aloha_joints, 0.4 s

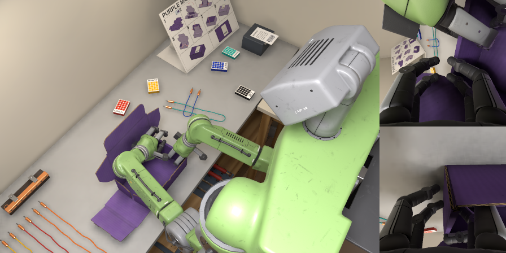R joints -8 -25 36 89 29 -92 -56, 472 -134 804, 38 8 -92, -4 100 7, 15, tips 18 -12 144, 18 19 144, -18 17 145, -18 -4 145. L joints -15 1 39 49 79 -80 -56, 539 -128 880, 15 -84 -52, -6 52 -85, 13, tips 19 15 147, 18 -14 147, -18 -14 147, -18 16 148. Torso joints 744. Base. Camera 1 453 2043, 33 -48 -81, -83 -56 0
[-0.265, 0.010, 0.673, 0.859, 1.386, -1.399, -0.985, 0.10, 0.019, 0.015, 0.147, 0.018, -0.014, 0.147, -0.018, -0.014, 0.147, -0.018, 0.016, 0.148, -0.146, -0.443, 0.633, 1.547, 0.500, -1.603, -0.974, 0.12, 0.018, -0.012, 0.144, 0.018, 0.019, 0.144, -0.018, 0.017, 0.145, -0.018, -0.004, 0.145, 0.744, 0.000, 0.000, 0.000]

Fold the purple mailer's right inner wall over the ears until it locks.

[-0.267, 0.029, 0.643, 0.833, 1.382, -1.385, -1.014, 0.32, 0.018, 0.042, 0.151, 0.018, -0.014, 0.147, -0.018, -0.014, 0.147, -0.018, 0.046, 0.152, -0.144, -0.434, 0.632, 1.538, 0.502, -1.605, -0.977, 0.11, 0.018, -0.012, 0.144, 0.018, 0.018, 0.144, -0.018, 0.009, 0.142, -0.018, 0.005, 0.141, 0.743, 0.000, 0.000, 0.000]
